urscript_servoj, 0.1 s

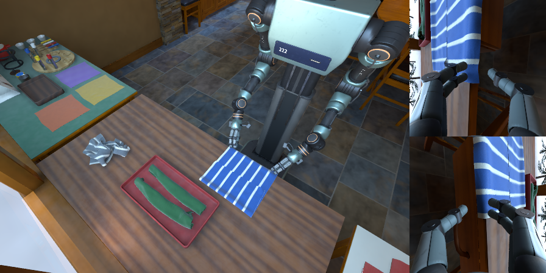R joints -34 -6 98 48 -29 -50, 338 -116 784, 66 37 -65, 70 -1 71, 37, tips 0 -28 146, 12 27 147, -12 26 147. L joints -34 -2 98 50 -29 -49, 339 140 785, 66 -38 -65, -70 1 -71, 37, tips 0 28 146, 12 -26 147, -12 -26 147. Torso joints 836. Base. Camera 978 168 1724, -49 -38 -78, -61 79 0
servoj([-0.6003, -0.1104, 1.7031, 0.8310, -0.4996, -0.8720]) # right
rq_move(180) # right
set_thumb([0.000, -0.028, 0.146]) # right
set_index([0.012, 0.027, 0.147]) # right
set_middle([-0.012, 0.026, 0.147]) # right
servoj([-0.5963, -0.0301, 1.7121, 0.8777, -0.5059, -0.8524]) # left
rq_move(180) # left
set_thumb([0.000, 0.028, 0.146]) # left
set_index([0.012, -0.026, 0.147]) # left
set_middle([-0.012, -0.026, 0.147]) # left
set_torso([0.836])
set_base([0.000, 0.000, 0.0000])

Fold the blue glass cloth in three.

servoj([-0.5758, -0.1074, 1.6713, 0.8387, -0.4931, -0.8792]) # right
rq_move(178) # right
set_index([0.012, 0.026, 0.147]) # right
set_middle([-0.012, 0.027, 0.147]) # right
servoj([-0.5728, -0.0283, 1.6802, 0.8890, -0.5005, -0.8628]) # left
rq_move(178) # left
set_index([0.012, -0.027, 0.147]) # left
set_middle([-0.012, -0.027, 0.147]) # left
